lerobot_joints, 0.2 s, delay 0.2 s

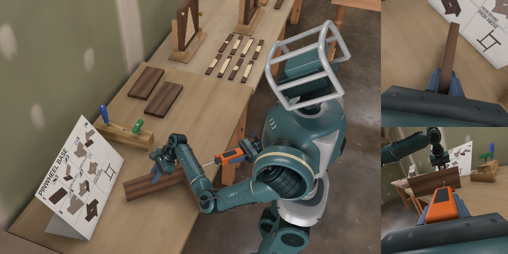R joints -33 0 10 98 -68 58 -119, 307 -144 854, 73 69 -1, 69 -73 -1, 42. L joints 40 2 -49 71 -4 -95 -95, 564 101 890, 41 39 -82, 69 -72 0, 22. Torso joints 495. Base. Camera 22 1015 2240, 26 -65 -71, -93 -36 -2
{"right_j1.pos": -33.1, "right_j2.pos": 0.5, "right_j3.pos": 9.9, "right_j4.pos": 97.8, "right_j5.pos": -67.6, "right_j6.pos": 57.6, "right_j7.pos": -118.8, "right_grip.pos": 38, "left_j1.pos": 40.0, "left_j2.pos": 1.9, "left_j3.pos": -49.2, "left_j4.pos": 70.6, "left_j5.pos": -4.4, "left_j6.pos": -95.0, "left_j7.pos": -94.9, "left_grip.pos": 20, "t1.pos": 495.3, "forward.pos": 0.0, "left.pos": 0.0, "turn_left.pos": 0.0}

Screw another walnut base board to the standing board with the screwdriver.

{"right_j1.pos": -32.5, "right_j2.pos": 0.5, "right_j3.pos": 9.8, "right_j4.pos": 97.4, "right_j5.pos": -67.6, "right_j6.pos": 57.5, "right_j7.pos": -118.8, "right_grip.pos": 29, "left_j1.pos": 39.5, "left_j2.pos": 1.8, "left_j3.pos": -49.6, "left_j4.pos": 70.3, "left_j5.pos": -4.7, "left_j6.pos": -94.5, "left_j7.pos": -94.2, "left_grip.pos": 0, "t1.pos": 495.1, "forward.pos": 0.0, "left.pos": -0.2, "turn_left.pos": 0.0}
